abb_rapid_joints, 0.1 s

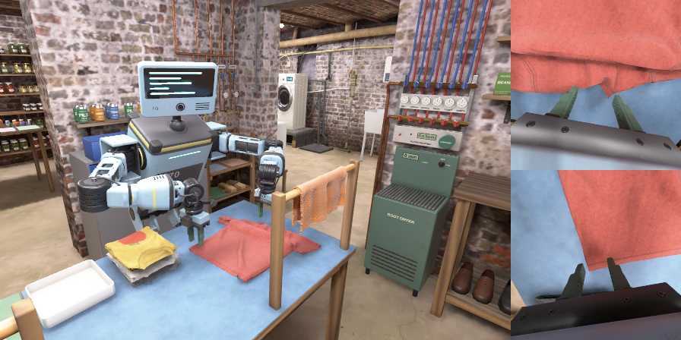R joints 115 42 -94 111 86 -85 -28, 472 -174 865, 0 0 -100, 99 13 0, 41. L joints 115 30 -91 89 87 -87 -32, 553 141 874, 0 -1 -100, -100 2 0, 64. Torso joints 386. Base. Camera 1307 -733 1478, -65 69 -32, 73 69 1
T_ROB_R: MoveAbsJ [115.2,41.6,-93.6,110.8,85.7,-85.3,-28.1], vmax, fine, tool0;
T_ROB_R: g_MoveTo 40.9;
T_ROB_L: MoveAbsJ [114.8,29.8,-90.6,89.0,87.2,-87.2,-31.7], vmax, fine, tool0;
T_ROB_L: g_MoveTo 64.0;
Set_torso [386.1];
Set_base [0.0,0.0,0.0];

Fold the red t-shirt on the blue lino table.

T_ROB_R: MoveAbsJ [114.8,41.4,-93.8,110.5,85.5,-85.2,-28.2], vmax, fine, tool0;
T_ROB_L: MoveAbsJ [114.6,29.8,-90.9,89.1,86.4,-86.9,-31.5], vmax, fine, tool0;
T_ROB_L: g_MoveTo 67.0;
Set_base [0.0,-0.3,0.0];
